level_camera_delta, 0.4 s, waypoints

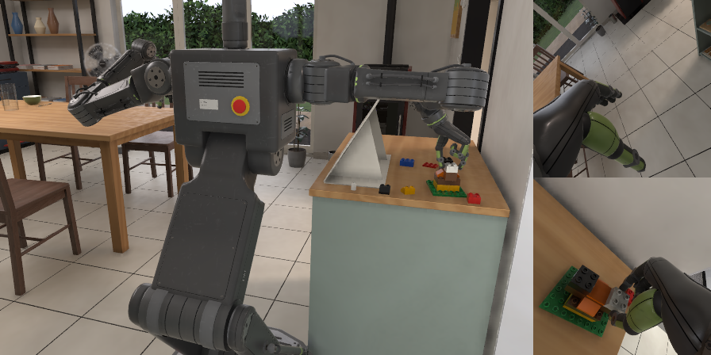R 546 365 1235, -1 100 -1, 98 1 -18, 20, tips 14 23 124, 14 73 126, 7 44 64, -10 43 56, -22 42 51. L -368 237 1632, 0 100 0, -35 0 -94, 96, tips 15 12 123, 21 -106 124, 4 -106 125, -13 -107 122, -28 -104 102. Base. Camera 1265, 0 31 95, 100 0 0

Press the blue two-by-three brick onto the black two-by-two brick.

R500479511502495500512t501491500i501507500m499499510r500499508l501497506 L500500500 B500500500
